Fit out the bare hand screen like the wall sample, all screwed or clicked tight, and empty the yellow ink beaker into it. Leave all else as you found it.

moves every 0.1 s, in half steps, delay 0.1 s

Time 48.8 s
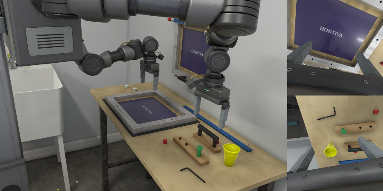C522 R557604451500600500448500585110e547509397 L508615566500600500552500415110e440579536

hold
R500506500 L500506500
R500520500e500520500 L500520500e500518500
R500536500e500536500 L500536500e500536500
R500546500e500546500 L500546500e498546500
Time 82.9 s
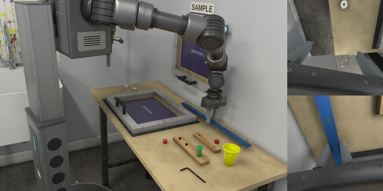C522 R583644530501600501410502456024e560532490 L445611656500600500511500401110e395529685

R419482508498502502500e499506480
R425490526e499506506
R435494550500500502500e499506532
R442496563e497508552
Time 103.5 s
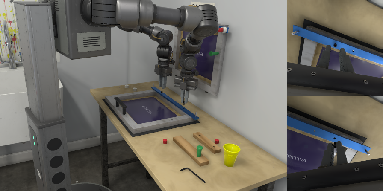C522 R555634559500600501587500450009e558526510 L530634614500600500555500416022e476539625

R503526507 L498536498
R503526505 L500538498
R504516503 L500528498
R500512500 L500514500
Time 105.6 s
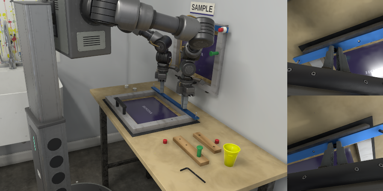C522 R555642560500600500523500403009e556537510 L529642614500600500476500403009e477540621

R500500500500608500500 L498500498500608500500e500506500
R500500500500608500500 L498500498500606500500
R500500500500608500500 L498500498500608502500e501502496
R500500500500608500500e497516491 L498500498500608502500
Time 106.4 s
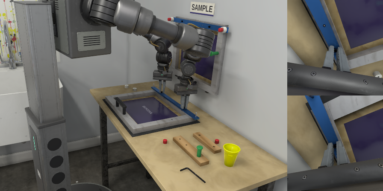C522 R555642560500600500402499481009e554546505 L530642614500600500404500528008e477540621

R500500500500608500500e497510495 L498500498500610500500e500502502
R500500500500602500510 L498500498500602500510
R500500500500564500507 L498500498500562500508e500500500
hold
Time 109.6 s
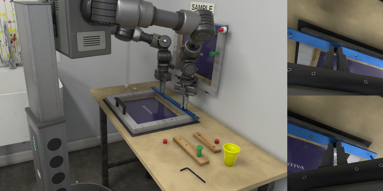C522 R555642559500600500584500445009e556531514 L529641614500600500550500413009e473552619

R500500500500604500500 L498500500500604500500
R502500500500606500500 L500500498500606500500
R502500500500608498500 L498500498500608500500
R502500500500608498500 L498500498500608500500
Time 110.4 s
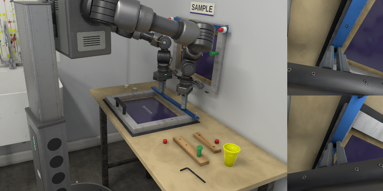C522 R555642560500600500446500416008e556541508 L530642614500600500413500450009e474549619

R500500498500608500500 L498500498500608502500
R500500498500608500500 L498500498500608500500
R500500498498606500500 L498500498500606500500
R500500498498608500500 L498500500500608500500
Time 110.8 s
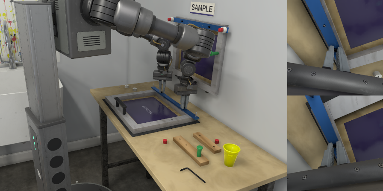C522 R555642560500600500402500481008e554546505 L530642614500600500404500528009e475545620

R500500498500608500500e498508500 L498500500500608500500
R500500498500600500510e500498498 L498500500502600500510
R500500498500562500507 L498500500502562500508
R498500498500522500500 L498500500500522502500
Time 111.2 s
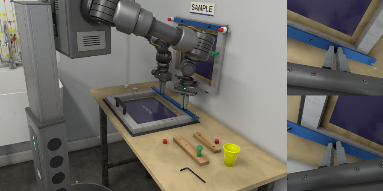C522 R555642560500600500415500553008e554549504 L529642614500600500448500586012e476541621

hold
hold
hold
hold
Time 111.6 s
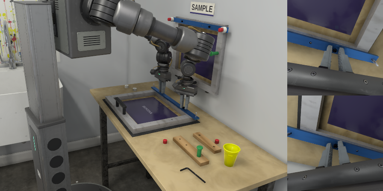C522 R555642559500600500417500556015e554549504 L529642614500600500452500588017e477541620

R500500502500500500500
hold
hold
hold
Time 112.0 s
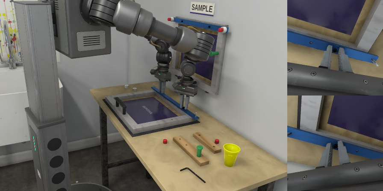C522 R555642560500600500417500556015e554549504 L529642614500600500452500588017e477541620

R500500500500456500500 L500500500500456498500
R500498500500410500500 L500500500500412498500
R498498500500392500500e509474510 L498500500500394500500
R498500500500392500500 L498500500500392500500
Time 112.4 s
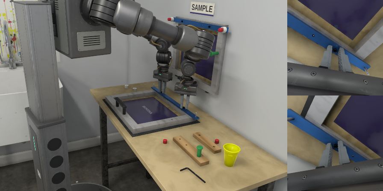C522 R555642559500600500402500518015e554548505 L529642614500600500420500560017e476542621

R500500500500392500500 L500500500500392500500
R500498500500392500500 L500500500500392500500
R500500500500392500500 L498500500500392500500
R500500500500392500500e504472515 L498500500500392500500
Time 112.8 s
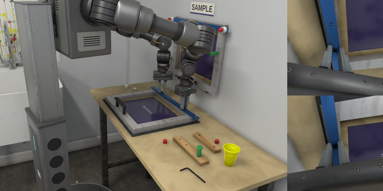C522 R555642559500600500419500441015e555543507 L529642613500600500401500484017e475547620

R500500500500394500500 L500500500500394500500
R500498502500392500500 L500500500500392500500
R498498500500390500500 L500500500500392500500
R498498500500392500500 L500500500500392500500
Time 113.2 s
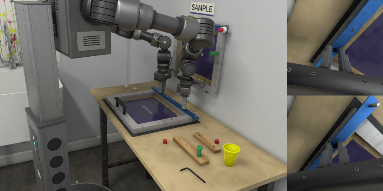C522 R555642560500600500486500401015e556538510 L529642614500600500443500418017e474549619

R500500500500394500500e501472516 L500498500500392498500
R500500500500392500500 L498498498500394498500
R500498500500390500500e501486506 L500500500498392500500e496502501
R500498500500400500500e500498498 L500500502498400500500
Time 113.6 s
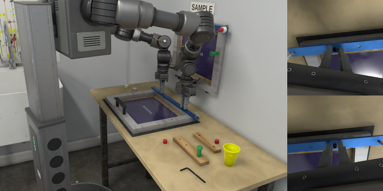C522 R555642560500600500562499422015e556532513 L529642613500600500520500402017e473552620

R500500498500438500500 L500498500500438500500
R500500500500478500500 L500500500500478500500
L500500500
R500500500500500500485 L498500500500500500484
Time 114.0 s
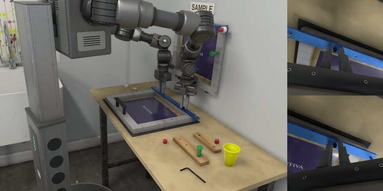C522 R555642560500600500587500451015e556532514 L529641614500600500555500416017e473552619

hold
L500500500
hold
R500500500500508500500 L500500500500508500500
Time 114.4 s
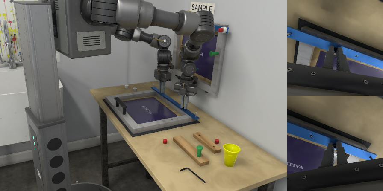C522 R555642560500600500587500451009e556532513 L529641614500600500555500416008e473552619

R500500500500546500500 L500500500500544500500
R500500500500586500500 L500502500500584500500
R500500500500602500500 L500502500500604500500
R500500500500606500500 L500502500500608500500
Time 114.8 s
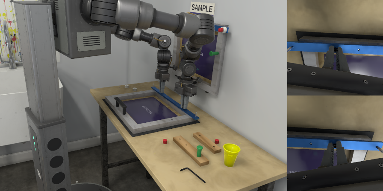C522 R555642560500600500559500419009e556534512 L529641614500600500516500401008e473552619

R500500500500608500500 L500502500502608500500
R500500500500608500500 L500502500502608500500
R500500500500608500500e498518489 L500502498500608500500
R500500500500608500500 L500502498500608500500
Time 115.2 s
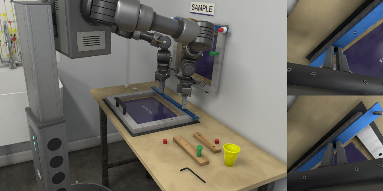C522 R555642560500600500483500402009e556540508 L529641614500600500440500420008e474549619

R500500500500606500500 L500502498500608500500
R500500500500608500500 L500502498500608500500
R500500500500608500500 L498502498500608500500
R500500500500608500500 L498502498500608500500
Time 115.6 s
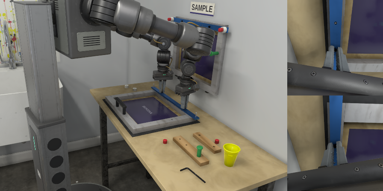C522 R555642560500600499417500445009e555545506 L530641614500600500401500488008e475547620

R500500500500606500500e495518493 L498502498500606502500
R500500500500606500500 L498502498500606502500
R500500500500608500500e498504498 L498502498500608500500
R500500500500602500510 L496502497500602500510
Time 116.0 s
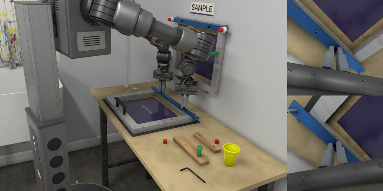C522 R555642559499600500402499521009e554549504 L530641614500600500423500563008e476544620

R500500500500562500507 L496502497500564500508
R500500500500522500500
hold
R498500500500492500500 L500498500500492500500
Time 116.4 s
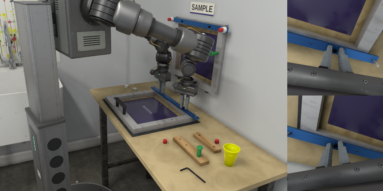C522 R555642559499600500417500556016e553550504 L529642613500600500452500588016e476541621

R498500500500456500500e505486505 L500498500500454500500
R500500500500416500500 L500500500500414500500
R500500500500394500500 L500500500500396500500
R500500500500392500500 L500500502500394500500
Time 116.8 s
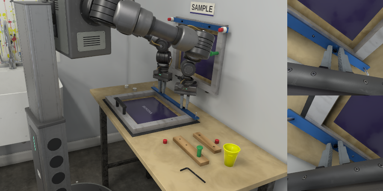C522 R555642559500600500402500518016e554548505 L529642613500600500420500560016e476543621

R500498502500392500500 L500500500500392500500
R498498500500392500500e506472511 L500500500500392500500
R500498500500392500500 L500500500500392500500
R500500500500392500500 L500498500500392500500
